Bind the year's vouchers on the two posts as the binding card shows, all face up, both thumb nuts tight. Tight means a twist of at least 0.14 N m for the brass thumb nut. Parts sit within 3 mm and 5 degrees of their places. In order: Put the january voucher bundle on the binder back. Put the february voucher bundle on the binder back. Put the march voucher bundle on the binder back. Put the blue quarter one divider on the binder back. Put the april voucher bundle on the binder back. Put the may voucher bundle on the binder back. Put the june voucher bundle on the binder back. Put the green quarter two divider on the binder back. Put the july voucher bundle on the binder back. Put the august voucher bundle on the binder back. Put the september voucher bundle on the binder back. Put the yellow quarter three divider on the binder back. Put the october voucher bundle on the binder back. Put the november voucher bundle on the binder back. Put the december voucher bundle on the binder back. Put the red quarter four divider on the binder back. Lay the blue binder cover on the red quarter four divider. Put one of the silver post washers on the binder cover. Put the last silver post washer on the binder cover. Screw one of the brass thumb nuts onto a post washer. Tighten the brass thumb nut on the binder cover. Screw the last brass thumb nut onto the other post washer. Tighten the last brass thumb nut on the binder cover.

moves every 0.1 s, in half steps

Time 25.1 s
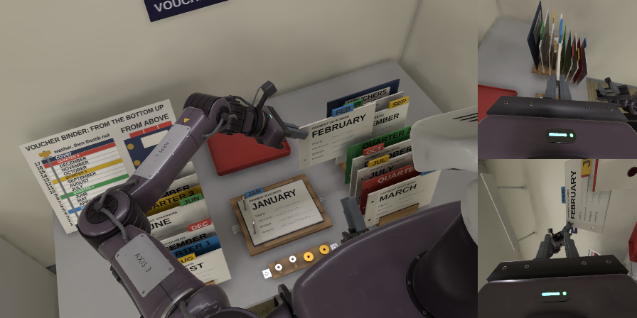C555 R547698357473443577481582554025e618686278 L522683395580557518533483407005e437633312

L387488453496502498500
L401490454488500495500
L431490454473500490500
L463490452459500485500
L487490453447500479500
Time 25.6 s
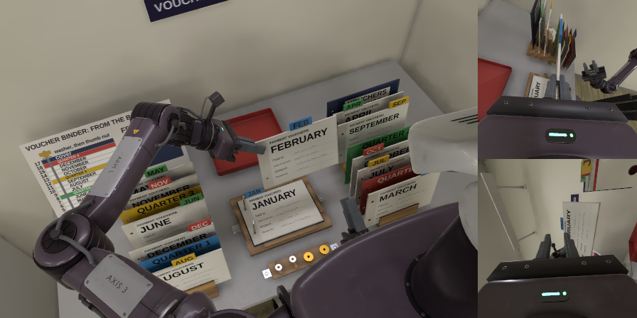C555 R546698357473443577481582554025e618686278 L498680383584554508531463412005e427629302

L499490454442500478500
L503488456443500480500
L501486458447500479500e518492529
L502490470461500484500e513488519
L503494480475500492500e509494515
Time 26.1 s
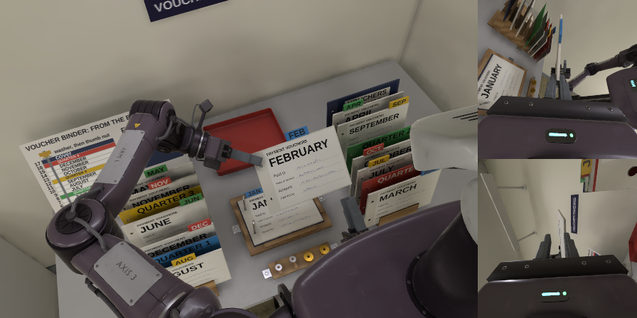C555 R547698358473443577481582554025e617685278 L497678372592536485521422441005e431627307

L503496488488500495500e507498512
Le503496508
hold
hold
hold
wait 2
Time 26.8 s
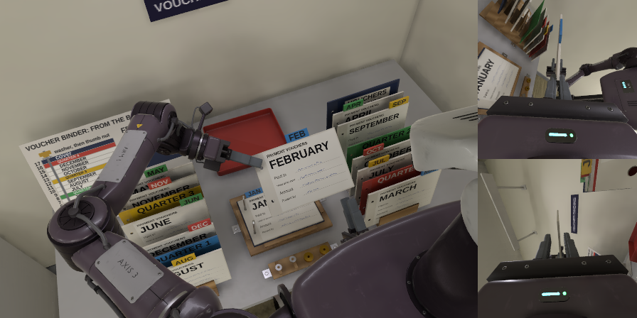C555 R547698357473443577481582554025e617685278 L498677371593533483519418446005e431627308

R504500500 L506498498
hold
hold
hold
R498494504
R497488514
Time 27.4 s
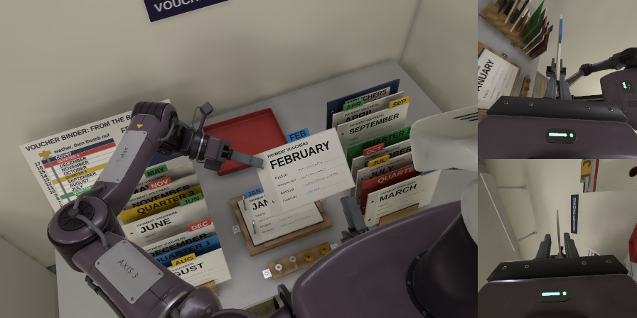C555 R546697359473443577481582554025e617685278 L498677371593533483519418446005e431627308

R494480526e505504508
R492474535
R494476528500498502500
R495484518502498502475
R499492508500500500500
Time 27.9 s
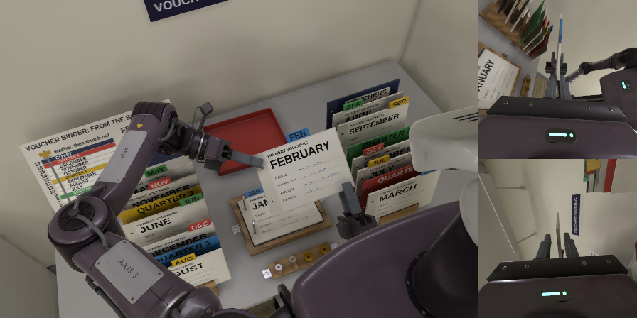C555 R545692366473442577480581555025e619686282 L498677371593533483519418446005e431627308

hold
hold
hold
hold
L502498498500500500514
L502498498500500500511
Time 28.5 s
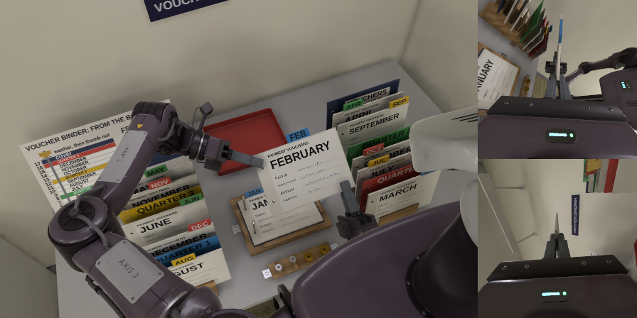C555 R544692366473443577481582554004e619686282 L498677371593533483519418446005e431627308

hold
hold
hold
hold
hold
L492496499
